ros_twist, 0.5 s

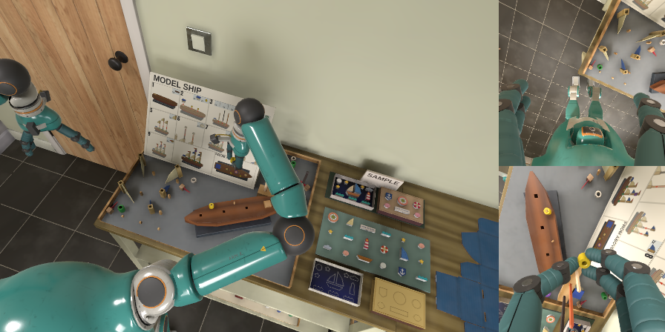R 450 -418 1060, 11 11 -99, 99 9 12, 4, tips 0 -11 145, 12 12 146, -12 7 146. L 438 45 1148, 0 0 -100, 0 -100 0, 126, tips 0 75 145, 12 -74 147, -12 -74 147. Base. Camera -85 -364 1839, 55 -11 -83, -7 -99 8

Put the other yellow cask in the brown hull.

right_twist: {linear: {x: -0.105, y: -0.025, z: -0.095}, angular: {x: -0.01, y: 0.04, z: -0.65}}
right_gripper: {position: 0.000}
right_thumb: {thumb_x: 0.000, thumb_y: -0.002, thumb_z: 0.000}
right_index: {index_x: 0.000, index_y: 0.000, index_z: 0.000}
right_middle: {middle_x: 0.000, middle_y: 0.000, middle_z: 0.000}
left_twist: {linear: {x: 0.000, y: 0.000, z: 0.000}, angular: {x: 0.00, y: 0.00, z: 0.00}}
left_gripper: {position: 0.126}
left_thumb: {thumb_x: 0.000, thumb_y: 0.000, thumb_z: 0.000}
left_index: {index_x: 0.000, index_y: 0.000, index_z: 0.000}
left_middle: {middle_x: 0.000, middle_y: 0.000, middle_z: 0.000}
cmd_vel: {linear: {x: 0.000, y: 0.000}, angular: {z: 0.000}}
